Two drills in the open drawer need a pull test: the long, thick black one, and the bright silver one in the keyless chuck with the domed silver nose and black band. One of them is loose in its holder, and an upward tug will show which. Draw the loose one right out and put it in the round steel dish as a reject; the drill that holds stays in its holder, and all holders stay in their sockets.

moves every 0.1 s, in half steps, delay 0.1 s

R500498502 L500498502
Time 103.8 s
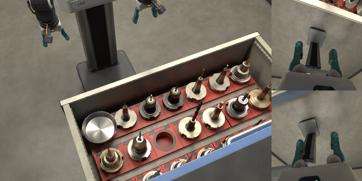C559 R421698426500600500408500461072e416596486 L508689448500600500408500461072e500597515

R500504502 L500504502
R501518504e500518500 L500518502e500518500
R499536504e500536500 L499536504e500536500
R499548502e500548500 L499548504e500548500
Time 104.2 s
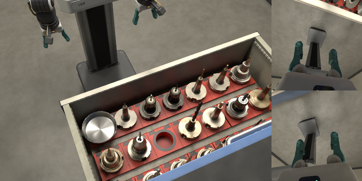C559 R421701426500600500408500461072e416597486 L508691448500600500408500461072e500598515

R500552502e501548496 L500552502e501548498
R500550502e501548496 L500550502e501548498
R500540502e499544504 L500540502e499544502
R499522502e499536511 L499522504e498536507
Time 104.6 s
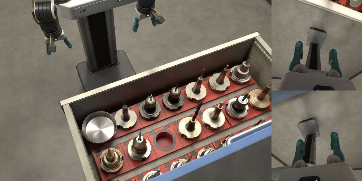C559 R421712426500600500408500461072e416606485 L508702448500600500408500461072e500608515

hold
hold
hold
hold
